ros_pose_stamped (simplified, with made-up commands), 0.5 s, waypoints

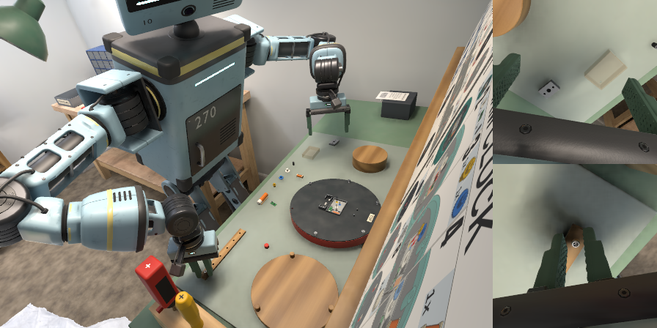R 279 -352 28, -1 0 -100, -76 -65 1, 19. L 358 248 129, 1 -1 -100, -88 -47 0, 110. Base. Camera 722 -583 651, -56 60 -57, 80 58 -18
right_pose: {position: {x: 0.2788, y: -0.3516, z: 0.0281}, orientation: {x: 0.908, y: -0.419, z: -0.006, w: 0.002}}
right_gripper: {position: 0.0190}
left_pose: {position: {x: 0.3578, y: 0.2478, z: 0.1285}, orientation: {x: 0.857, y: -0.516, z: 0.005, w: 0.001}}
left_gripper: {position: 0.1095}
base: {forward: 0.0000, left: 0.0000, turn_left: 0.000}

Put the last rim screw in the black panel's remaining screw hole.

right_pose: {position: {x: 0.2789, y: -0.3514, z: 0.0286}, orientation: {x: 0.908, y: -0.419, z: -0.001, w: 0.001}}
right_gripper: {position: 0.0109}
left_pose: {position: {x: 0.3578, y: 0.2479, z: 0.1285}, orientation: {x: 0.857, y: -0.515, z: 0.004, w: 0.001}}
base: {forward: -0.0004, left: 0.0000, turn_left: 0.000}
